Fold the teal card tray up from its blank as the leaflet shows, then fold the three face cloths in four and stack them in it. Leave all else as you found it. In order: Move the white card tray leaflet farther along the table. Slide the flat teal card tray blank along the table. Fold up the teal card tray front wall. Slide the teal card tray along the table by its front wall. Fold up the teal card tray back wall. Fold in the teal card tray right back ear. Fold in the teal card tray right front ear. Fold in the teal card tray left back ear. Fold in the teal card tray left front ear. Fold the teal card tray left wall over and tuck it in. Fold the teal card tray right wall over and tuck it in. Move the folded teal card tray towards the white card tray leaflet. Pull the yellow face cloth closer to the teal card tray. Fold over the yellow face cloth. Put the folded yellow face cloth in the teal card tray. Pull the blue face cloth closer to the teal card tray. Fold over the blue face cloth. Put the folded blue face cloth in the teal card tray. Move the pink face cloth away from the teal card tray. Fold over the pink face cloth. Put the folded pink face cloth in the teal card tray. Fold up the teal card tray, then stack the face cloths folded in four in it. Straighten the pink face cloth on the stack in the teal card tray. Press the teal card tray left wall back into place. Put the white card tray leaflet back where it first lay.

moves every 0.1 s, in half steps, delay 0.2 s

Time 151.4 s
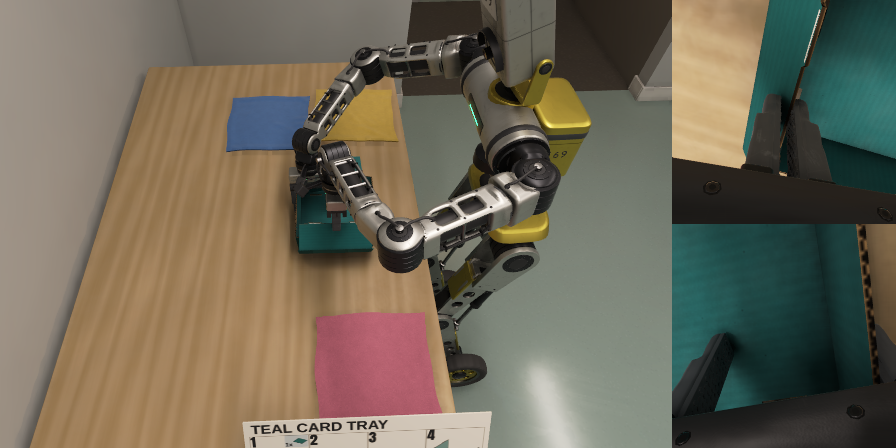C552 R485775483504597474400503494081e524702552 L503747445502599485495515599007e533687388

L495496496508498502540
L495486487513498502540
L498476472517500501531
L499470464521500503500
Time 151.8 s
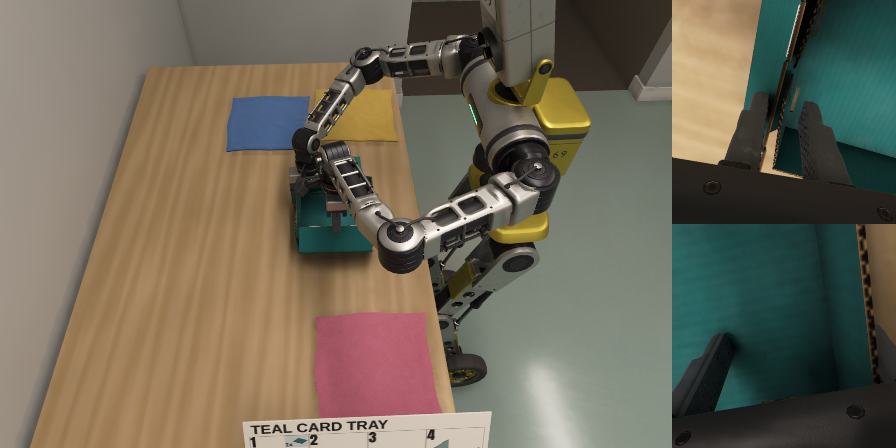C552 R485775483504596474400503494081e524702552 L503745443501599489494511599047e535686385

L500480458523500502500
L499494455524500500500e549502434
L500504453524500500500e551504440
L499506455524500500500
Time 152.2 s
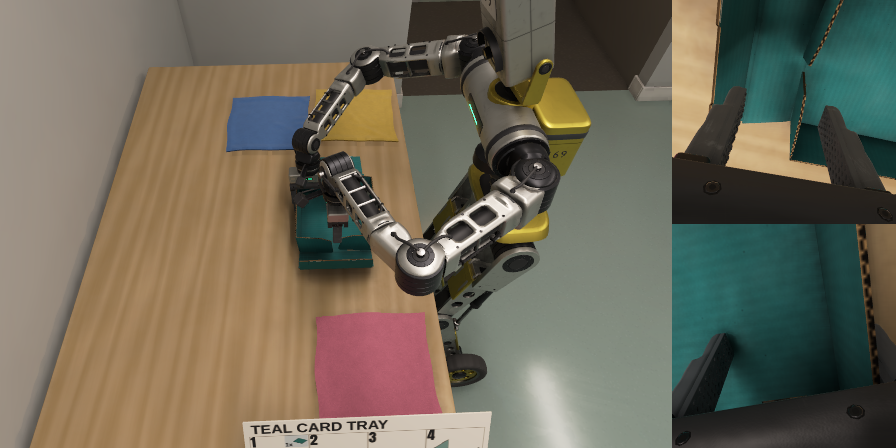C552 R485775483504596474400503494081e524702552 L504740434499600506494494600055e544686371

L501508456527500499500
R500522500 L500510453527500499500
L500514449524500500500
L500518445524500500500
